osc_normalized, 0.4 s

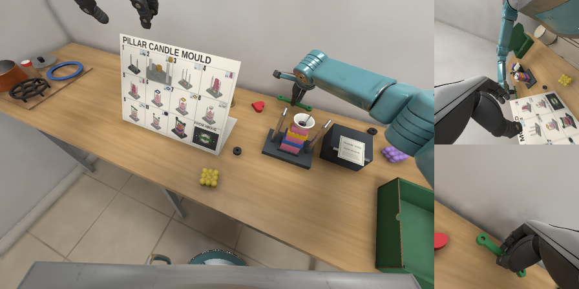R 694 -287 58, 0 0 -100, 82 -57 0, 11, tips 15 33 125, 22 59 126, 4 60 126. L 451 152 419, 46 -3 -89, 7 100 0, 54, tips 15 -12 124, 21 -81 125, 4 -82 125. Base. Head 2 54. Camera 145 2 521, 58 2 -81, 3 -100 0

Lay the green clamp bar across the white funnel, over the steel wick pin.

[-0.385, 0.088, 0.373, -0.051, 0.024, -0.058, 0.99, 0.009, 0.039, -0.017, -0.006, -0.021, -0.006, -0.003, -0.013, -0.001, 0.000, 0.000, 0.000, 0.000, 0.000, 0.000, -0.12, 0.000, 0.000, 0.000, 0.000, 0.000, 0.000, 0.000, 0.000, 0.000, 0.000, 0.000, 0.000, 0.000, 0.000]
